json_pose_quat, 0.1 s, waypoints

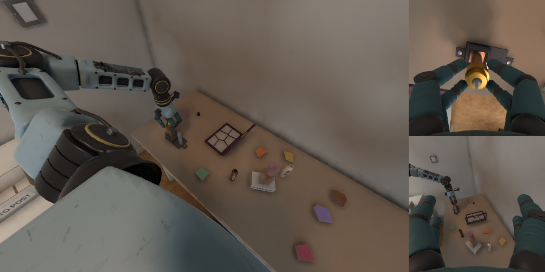R 447 -173 473, 25 95 -17, 96 -27 -11, 112, tips 19 -66 131, 19 66 131, -19 66 131, -19 -66 131. L 335 459 97, 0 0 -100, 20 -98 0, 28, tips 19 22 131, 19 -22 131, -19 -22 131, -19 22 131. Base. Camera 107 50 619, 44 39 -81, 66 -75 0
{"right": {"position": [0.447, -0.173, 0.473], "rotation": [0.423, -0.632, -0.432, -0.485], "gripper": 0.112, "thumb": [0.019, -0.066, 0.131], "index": [0.019, 0.066, 0.131], "middle": [-0.019, 0.066, 0.131], "ring": [-0.019, -0.066, 0.131]}, "left": {"position": [0.335, 0.459, 0.097], "rotation": [0.001, -0.995, -0.098, 0.002], "gripper": 0.028, "thumb": [0.019, 0.022, 0.131], "index": [0.019, -0.022, 0.131], "middle": [-0.019, -0.022, 0.131], "ring": [-0.019, 0.022, 0.131]}, "base": [0.000, 0.000, 0.000]}

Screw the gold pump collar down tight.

{"right": {"position": [0.446, -0.173, 0.473], "rotation": [0.423, -0.631, -0.432, -0.486]}, "left": {"position": [0.334, 0.460, 0.097], "rotation": [0.001, -0.995, -0.095, 0.002], "index": [0.019, -0.023, 0.131], "middle": [-0.019, -0.023, 0.132], "ring": [-0.019, 0.022, 0.132]}}
